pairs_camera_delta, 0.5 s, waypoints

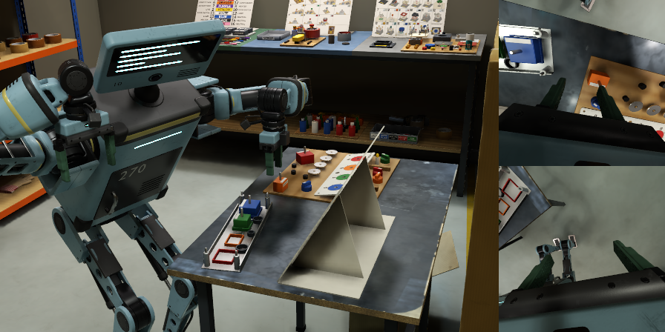R -362 4 1368, 4 93 37, -67 30 -67, 110. L 74 4 1803, 4 93 37, 39 -36 85, 58. Base. Camera 776, -4 -93 -37

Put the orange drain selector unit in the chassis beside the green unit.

R: position x=+0 y=+0 z=+0 | L: position x=+19 y=-5 z=+39 rotation rx=+0.1 ry=+1.9 rz=+0.6 | base forward=+0 left=+0 turn_left=+0.0
